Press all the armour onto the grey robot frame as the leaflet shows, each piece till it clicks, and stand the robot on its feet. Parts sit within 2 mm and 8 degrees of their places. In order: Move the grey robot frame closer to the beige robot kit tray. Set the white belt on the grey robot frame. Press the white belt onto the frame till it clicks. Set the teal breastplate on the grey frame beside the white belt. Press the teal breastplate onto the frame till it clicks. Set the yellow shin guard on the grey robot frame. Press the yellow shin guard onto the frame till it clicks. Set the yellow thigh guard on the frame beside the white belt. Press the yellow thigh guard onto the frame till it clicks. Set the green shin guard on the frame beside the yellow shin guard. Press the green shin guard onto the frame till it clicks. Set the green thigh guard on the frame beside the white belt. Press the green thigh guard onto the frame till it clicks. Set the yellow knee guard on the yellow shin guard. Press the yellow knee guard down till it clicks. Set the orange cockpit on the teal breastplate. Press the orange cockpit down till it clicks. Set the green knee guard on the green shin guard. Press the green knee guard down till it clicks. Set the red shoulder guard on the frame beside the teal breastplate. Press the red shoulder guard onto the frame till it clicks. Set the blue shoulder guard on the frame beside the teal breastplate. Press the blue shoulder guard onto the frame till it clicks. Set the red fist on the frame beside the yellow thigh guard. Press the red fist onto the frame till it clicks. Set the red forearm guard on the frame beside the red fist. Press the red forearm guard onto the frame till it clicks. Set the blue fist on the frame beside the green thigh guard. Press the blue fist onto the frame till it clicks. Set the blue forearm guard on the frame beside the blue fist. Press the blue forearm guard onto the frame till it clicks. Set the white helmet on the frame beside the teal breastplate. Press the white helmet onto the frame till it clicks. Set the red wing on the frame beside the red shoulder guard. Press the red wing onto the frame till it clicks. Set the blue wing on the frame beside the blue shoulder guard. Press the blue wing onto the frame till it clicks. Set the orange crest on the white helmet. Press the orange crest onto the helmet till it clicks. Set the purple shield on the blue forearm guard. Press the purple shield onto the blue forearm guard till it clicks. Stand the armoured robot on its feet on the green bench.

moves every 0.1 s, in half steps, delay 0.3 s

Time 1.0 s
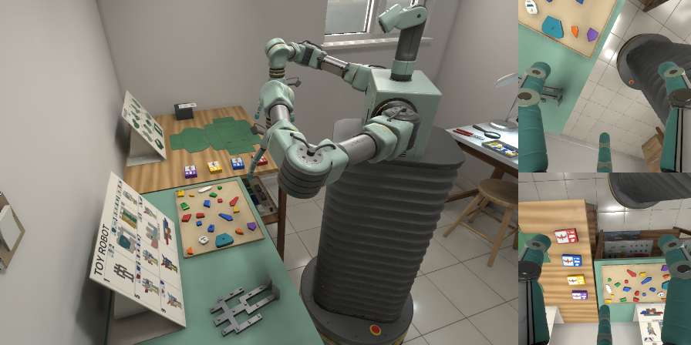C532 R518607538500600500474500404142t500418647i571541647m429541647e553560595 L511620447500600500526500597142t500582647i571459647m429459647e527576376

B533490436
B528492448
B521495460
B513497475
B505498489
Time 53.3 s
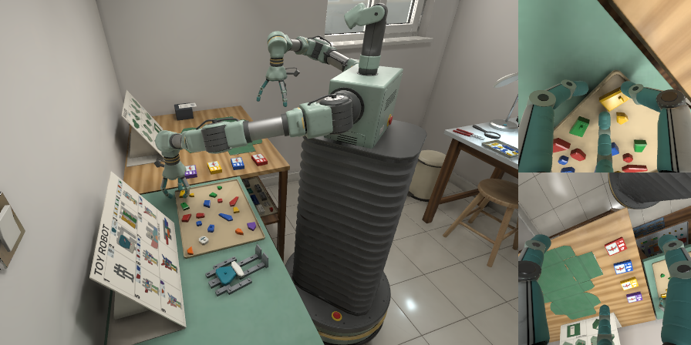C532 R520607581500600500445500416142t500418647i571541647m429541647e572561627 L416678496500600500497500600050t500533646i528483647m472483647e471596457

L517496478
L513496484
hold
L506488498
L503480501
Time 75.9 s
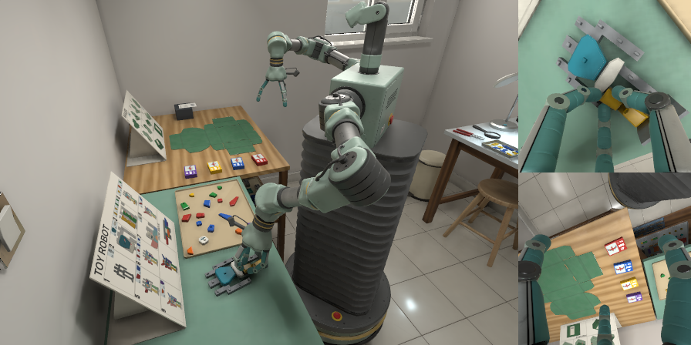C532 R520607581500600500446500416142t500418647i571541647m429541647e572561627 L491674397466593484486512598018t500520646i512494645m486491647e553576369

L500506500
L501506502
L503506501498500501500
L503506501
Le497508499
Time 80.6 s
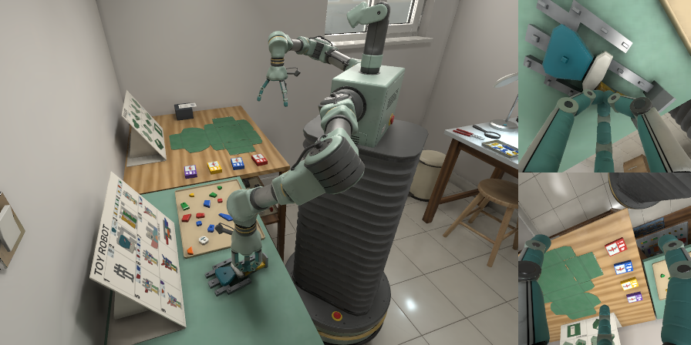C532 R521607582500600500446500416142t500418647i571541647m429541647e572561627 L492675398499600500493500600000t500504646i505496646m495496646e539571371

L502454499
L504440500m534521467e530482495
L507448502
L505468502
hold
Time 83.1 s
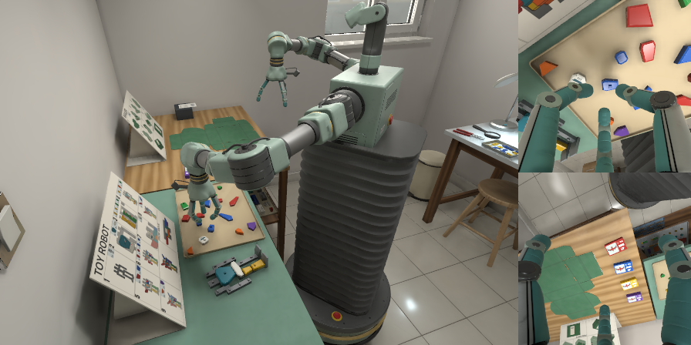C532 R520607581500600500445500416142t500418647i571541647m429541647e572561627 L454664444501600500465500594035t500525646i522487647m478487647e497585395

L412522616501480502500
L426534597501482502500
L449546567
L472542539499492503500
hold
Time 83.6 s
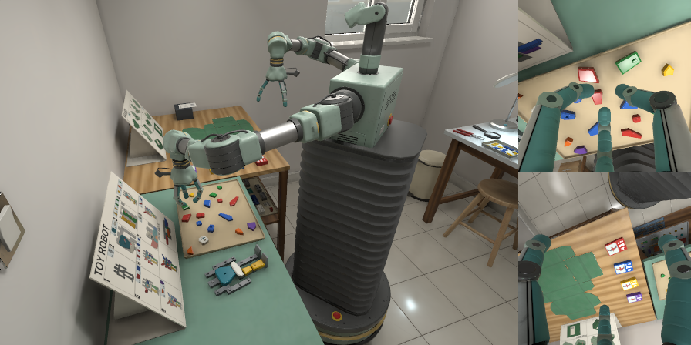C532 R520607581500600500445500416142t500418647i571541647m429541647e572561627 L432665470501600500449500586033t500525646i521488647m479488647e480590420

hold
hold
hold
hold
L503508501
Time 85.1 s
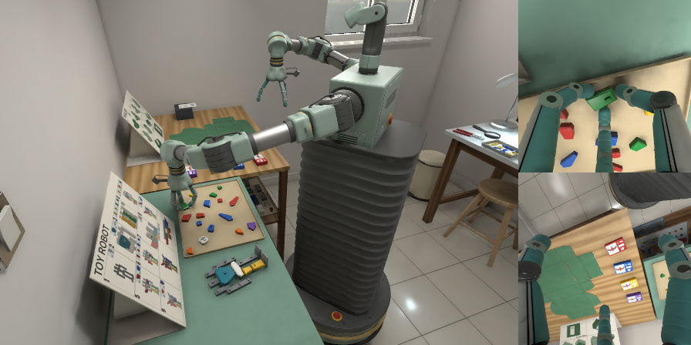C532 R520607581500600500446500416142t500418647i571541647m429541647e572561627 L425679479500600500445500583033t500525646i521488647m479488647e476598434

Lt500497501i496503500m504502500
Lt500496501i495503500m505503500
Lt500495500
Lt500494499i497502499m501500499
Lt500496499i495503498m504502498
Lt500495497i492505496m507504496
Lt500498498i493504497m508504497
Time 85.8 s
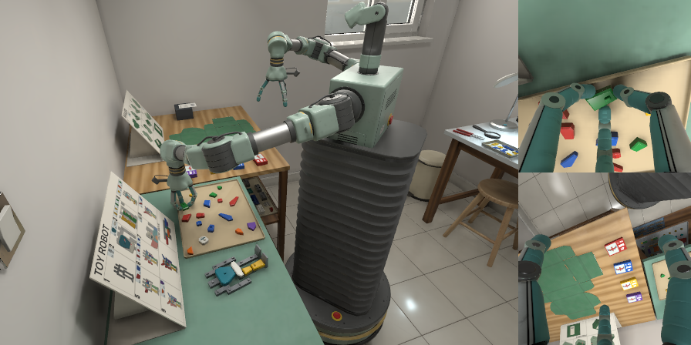C532 R520607581500600500446500416142t500418647i571541647m429541647e572561627 L425679479500600500445500583027t500522647i520489648m482490647e476598434

L504494500t500497498i492504497m508504497
L503488501t500497499
L503478501
L503470501i492502497
L504472499m507502498
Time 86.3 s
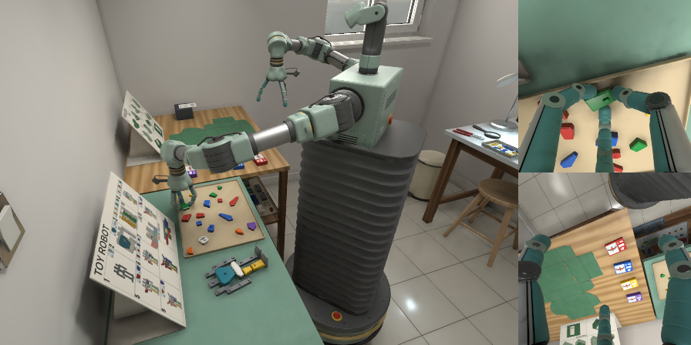C532 R520607581500600500446500416142t500418647i571541647m429541647e572561627 L425679479500600500445500583024t500519646i518490647m483491646e476598434

hold
L504490499
hold
hold
L509472494500492500500
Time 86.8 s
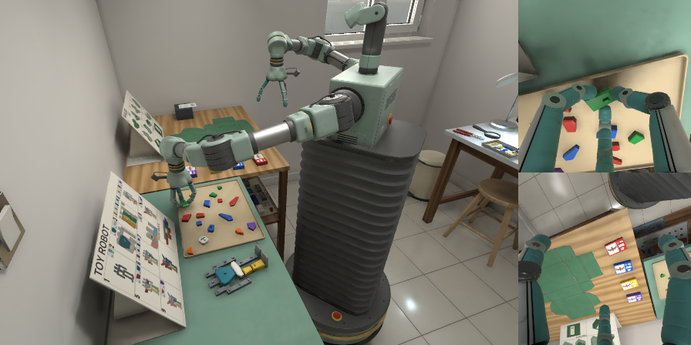C532 R520607581500600500445500416142t500418647i571541647m429541647e572561627 L425676479500600500445500583024t500519646i518490647m482491647e476596432

L518450485500484500500
L542432460500470500500
L568434433499458498500
L591450409501448497500m508502496
L603468395500442496500
L609484389500436496500
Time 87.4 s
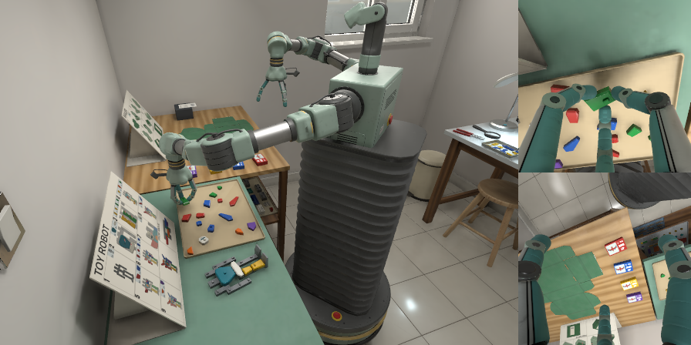C532 R520607581500600500445500416142t500418647i571541647m429541647e572561627 L427670477500600500439500579024t500519646i518490647m482491647e477593428

L609492389500432496500
L611494388500428496500
L611496388500426496500
L611496388500424496500t500498500
L611496388500424496500
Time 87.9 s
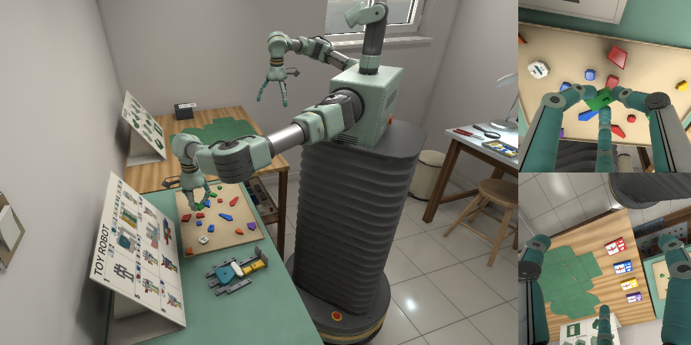C532 R520607581500600500446500416142t500418647i571541647m429541647e572561627 L446664458501600501414501551024t500519646i518490647m483491646e489588404

L611496388503426497500
L611498388503428497500
L611502388503432497500e616446435
L610508391501436497500e619452443
L602524398501440497500
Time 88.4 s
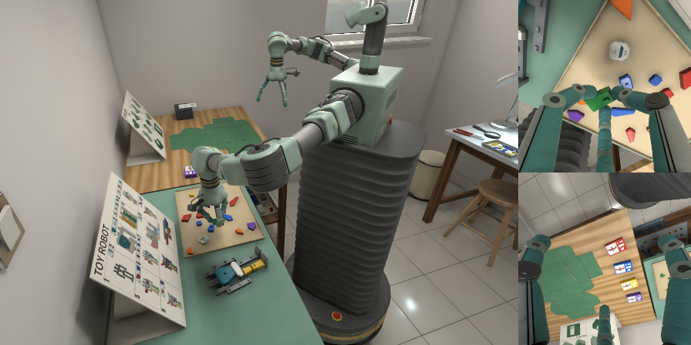C532 R520607581500600500445500416142t500418647i571541647m429541647e573561627 L467664436503600502400503503024t500519647i518490647m483491646e509580385

L591542409502444499500
L566556433502458499500
L542556458502470499500
L521540481
Li492502497m508501498
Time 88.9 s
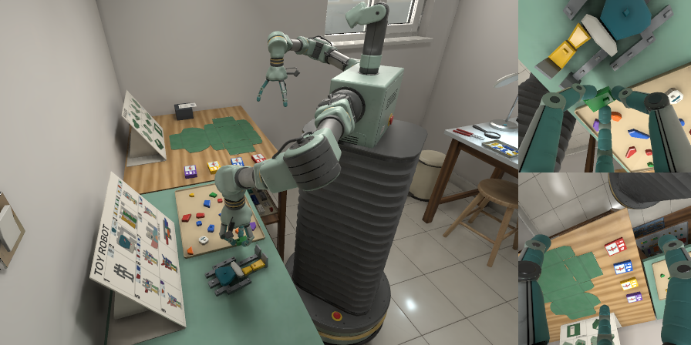C532 R521607581500600500446500416142t500418647i571541647m429541647e572561627 L486666417503600505407504464024t500519647i518490647m483491646e531570374

hold
hold
hold
hold
L505500502497498503500
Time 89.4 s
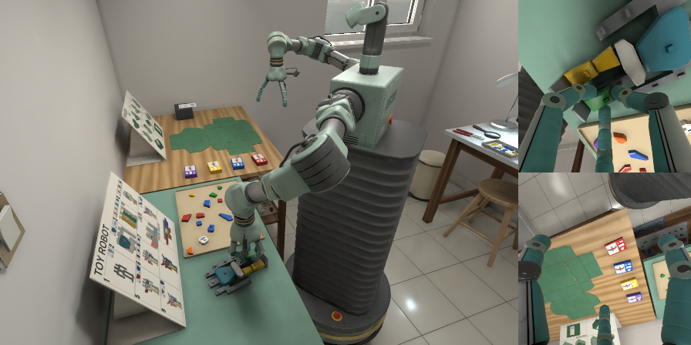C532 R520607581500600500446500416142t500418647i571541647m429541647e572561627 L492675410502600506414505449024t500519647i518490647m483490646e534571373

L508504503497496508500
L509506505
L508504503498498505500
L503504503
L503504501
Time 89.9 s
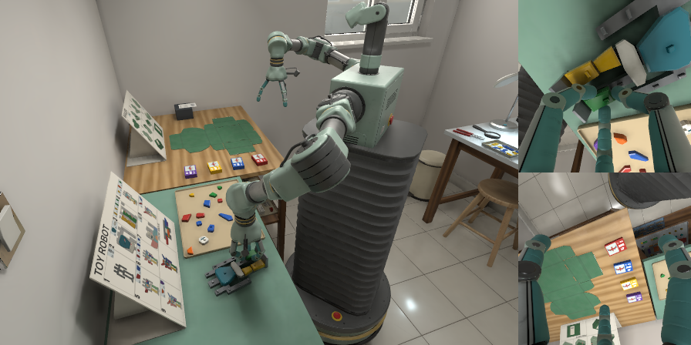C532 R520607581500600500445500416142t500418647i571541647m429541647e572561627 L492675410502600506415504448024t500519647i518490647m483490647e534571373

hold
L502502499
hold
hold
hold
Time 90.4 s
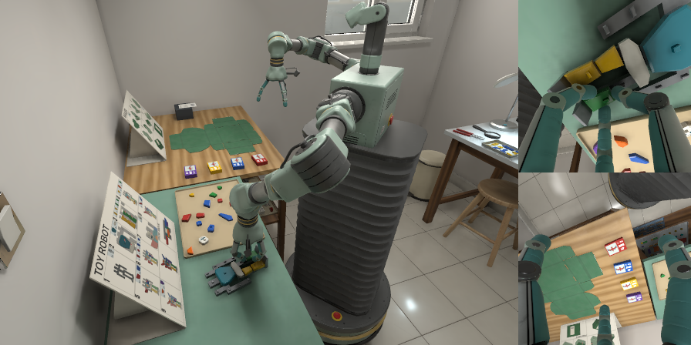C532 R520607581500600500445500416142t500418647i571541647m429541647e572561627 L493677410499600504415501447024t500519647i518490647m483490647e534571373

Lt500499499i494501498m506502497
Lt500500499i498500499m502501499
Lt500501500i501500500m499500500
Lt500502500i502499500m498499500
Lt500504500i503498500m497498500
hold
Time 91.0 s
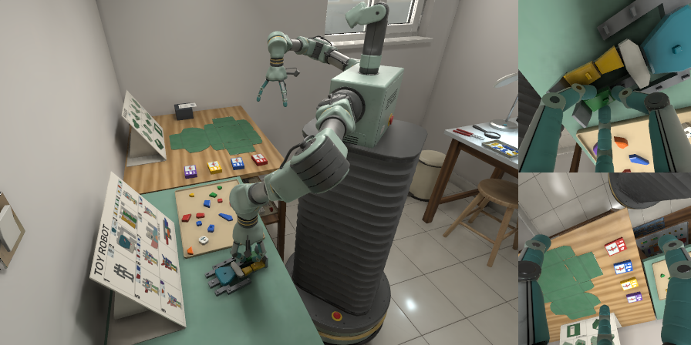C532 R520607581500600500446500416142t500418647i571541647m429541647e572561627 L493677410499600504415501447024t500519646i518489647m482490647e534571373

Li503498500
Lt500503501m499499500
L502496499
L502490499t500503502i503498501
L503482501
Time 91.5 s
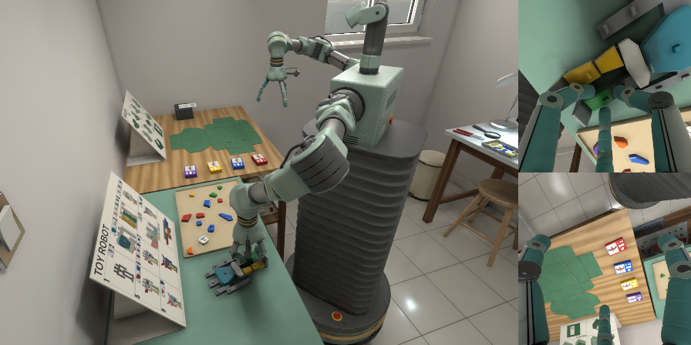C532 R520607581500600500445500416142t500418647i571541647m429541647e572561627 L493677410499600504415501447030t500522646i520488646m479488647e534571373

L503474501t500503501
L504468500t500501500i501500500
L503472501t500500499i498501500
hold
L503492501t500499500i498501500
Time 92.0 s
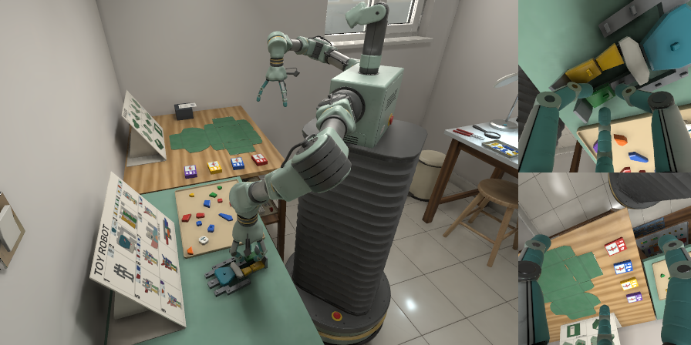C532 R520607581500600500446500416142t500418647i571541647m429541647e572561627 L493676410499600504415501447034t500525647i523486647m479488647e535570373

Lt500499500
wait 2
L503496501498504501500t500495500i495503500m505503500
L503496501498508501500
L503496503498512501500t500495500i495503500m505503500
L504498505498512501500t500495500i495503500m505503500
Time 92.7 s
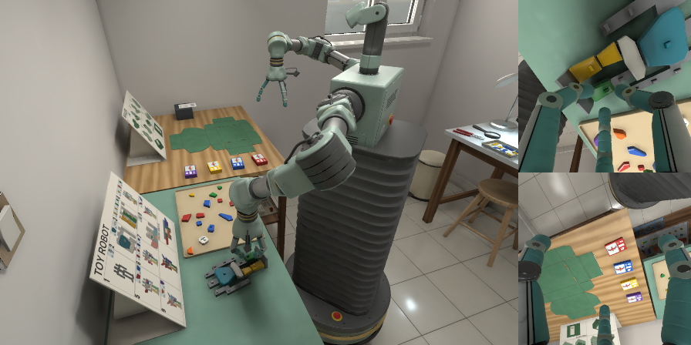C532 R520607581500600500445500416142t500418647i571541647m429541647e572561627 L493673410499600504415501447033t500524647i521488647m479488647e536569373

L504498505497514499500t500495500i495503500m505503500
L504498505497514499500t500495500i495503500m505503500
L504498505497514499500t500495500i495503500m506503500
L507498506498514501500t500495500i495503500m506503500
L507498506498514501500t500495500i495503500m506503500
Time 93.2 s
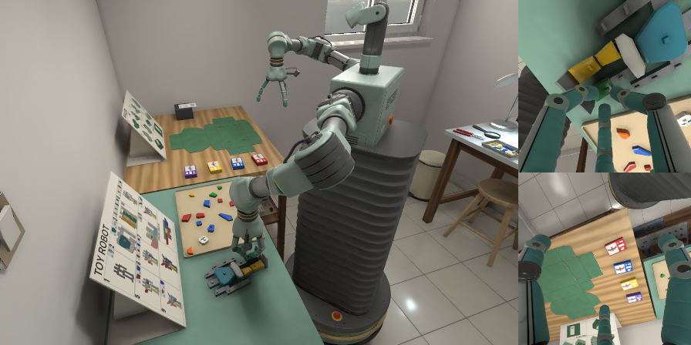C532 R520607581500600500446500416142t500418647i571541647m429541647e572561627 L493673411499600503412501453017t500516647i514491647m485492647e535569373

L507498506498514501500t500495500i495504499m506503499
L507498506497514499500t500495500i495503499m505503499
L507498508497514499500t500499499i497502498m503502498
L507498508498514501500t500496498i493504497m507504497
L506498509498512501500t500495497m507504496
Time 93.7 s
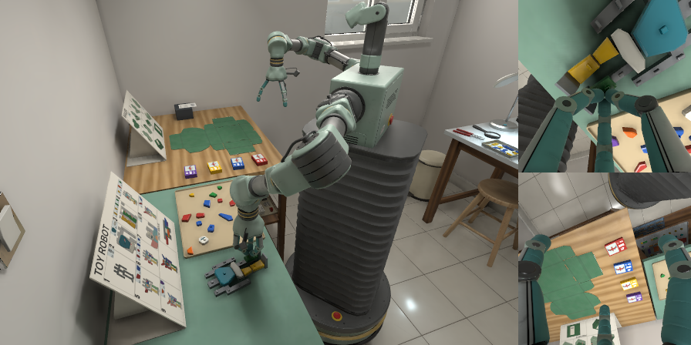C532 R520607581500600500446500416142t500418647i571541647m429541647e572561627 L494673411500600502408500462001t500509647i508495647m493496647e534569373

L504506505498510501500t500495498
L503516503e486516503
L503526501
L503532501
L503530501i494503497
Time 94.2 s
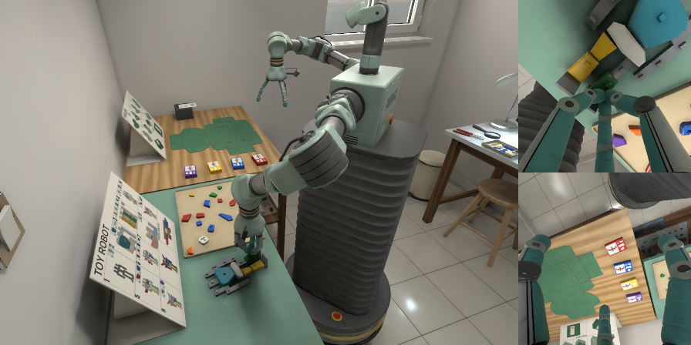C532 R520607581500600500445500416142t500418647i571541647m429541647e572561627 L495673413500600500405500470000t500508647i506497648m494497647e533569374

L502534499t500486492i482510488m519510488
L502536499t500476484i471516475m530517475
L501534497t500471479i465519467m535520466
L502520495t500472480m534519467
L502506495m534519468
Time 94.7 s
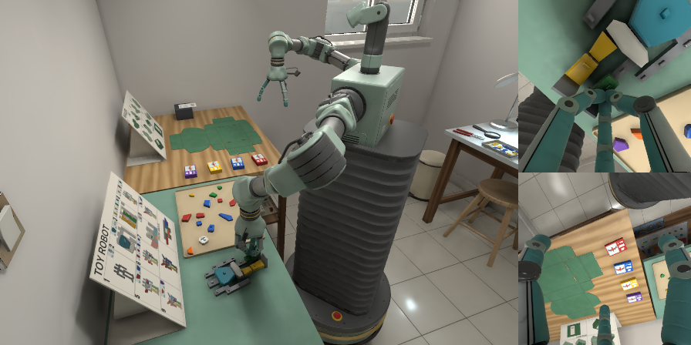C532 R521607582500600500446500416142t500418647i571541647m429541647e572561627 L495675413499600500404499471000t500508647i506497647m494497647e531570374

L502490495
L502474495
L503454497
L504438500t500473481
L507448502
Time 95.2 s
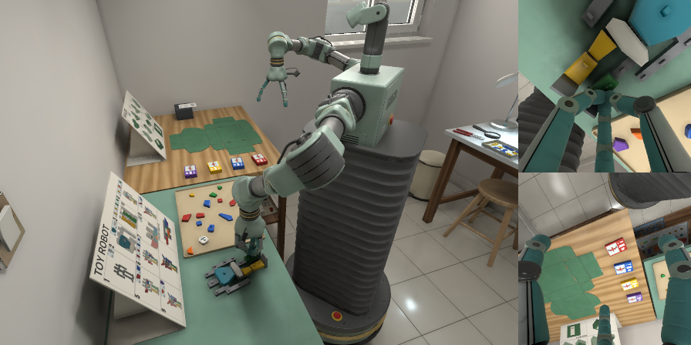C532 R520607582500600500446500416142t500418647i571541647m429541647e572561627 L495675413500600500404500471000t500506645i505498646m495497646e531570374

L505468502
hold
hold
Lt500476483i469518472m531519471
Lt500481488i475514480m524515480
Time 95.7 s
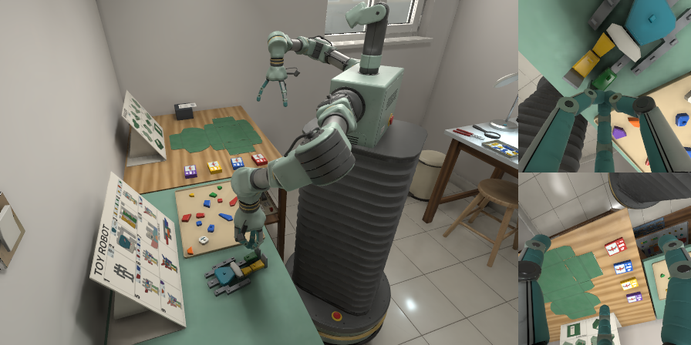C532 R521607581500600500445500416142t500418647i571541647m429541647e573561627 L495667413500600500404500471000t500506645i505497646m495497646e536567373

L500492511t500485490i479513483m521513483
L489482528499504503500t500498495i493504492m507505492
L475478557498512505500t500513499i510495499m490494499
L458478585497520510500t500517501i516491501m483490501
L448486608498526511500t500515502
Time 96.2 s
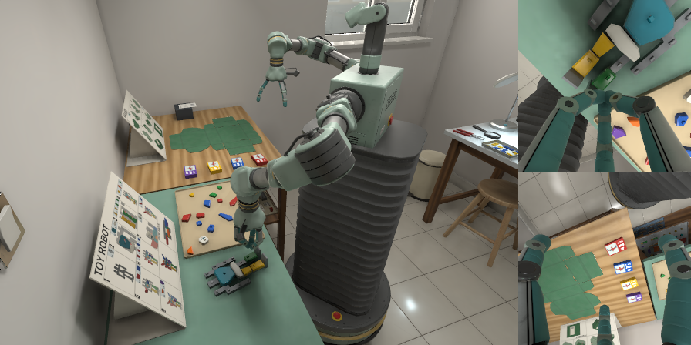C532 R520607581500600500446500416142t500418647i571541647m429541647e572561627 L495667413500600500404500471000t500506646i505497646m495497646e536567373

L440490622499530513500m490494502
L439494629500534515500t500502501i503497501
L438496632498536518500t500499500
L440496631499538520500m501500500
L438496632501540519500t500499500i499500500
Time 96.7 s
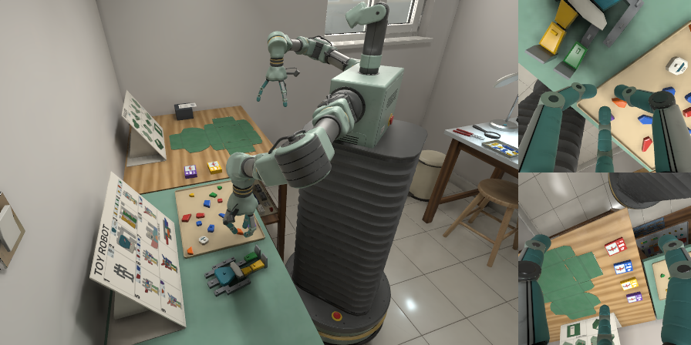C532 R520607581500600500445500416142t500418647i571541647m429541647e572561627 L486664428495600499402495483030t500524646i520490646m480489647e524572377

L438496632502542521500
L437496630504542520500t500499500e412550582
L439498629504542520500
L437498630505540519500t500499500i499500500m501501500
L437498630505538517500
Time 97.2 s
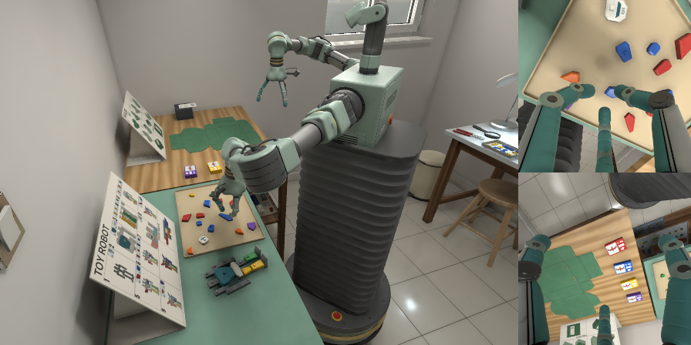C532 R520607581500600500445500416142t500418647i571541647m429541647e572561627 L473664454483599502402483509030t500523646i520489647m480488646e504584389

L437502630507536517500
L439508625506534515500
L445520616508532514500
L454532595507528512500
L469540568506520509500
